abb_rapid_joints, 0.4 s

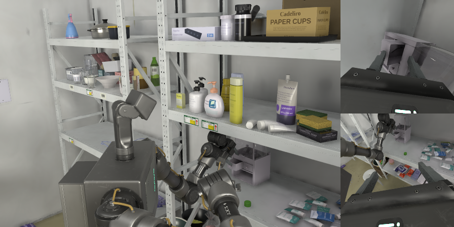R joints 94 33 -69 141 -47 -14 -66, 378 26 298, 16 88 -44, 99 -13 11, 110. L joints 27 27 36 108 4 -103 -94, 488 681 135, 45 48 -75, 57 49 66, 60. Torso joints 827. Camera 304 -1074 867, -8 96 -26, 100 8 -4
T_ROB_R: MoveAbsJ [93.9,33.2,-69.1,141.4,-46.8,-13.7,-66.4], vmax, fine, tool0;
T_ROB_R: g_MoveTo 110.0;
T_ROB_L: MoveAbsJ [26.7,26.8,36.4,107.5,3.7,-103.3,-94.1], vmax, fine, tool0;
T_ROB_L: g_MoveTo 59.7;
Set_torso [827.0];

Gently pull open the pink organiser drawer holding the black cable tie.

T_ROB_R: MoveAbsJ [94.0,33.4,-69.1,141.5,-46.7,-13.7,-66.3], vmax, fine, tool0;
T_ROB_L: MoveAbsJ [24.4,24.7,37.6,114.7,2.2,-104.0,-98.4], vmax, fine, tool0;
T_ROB_L: g_MoveTo 52.4;
